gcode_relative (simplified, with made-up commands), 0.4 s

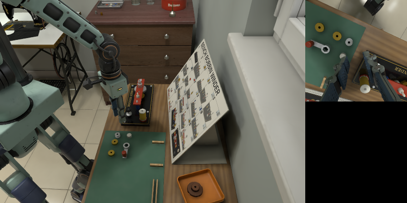R 349 195 901, 0 0 -100, -88 47 0, 33. Base. Camera 766 -279 1512, -37 65 -67, 89 46 -4

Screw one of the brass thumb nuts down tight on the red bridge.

G91 G1 X9.5 Y-55.8 Z-34.1 A-0.1 B-0.2 C36.4 S33.4
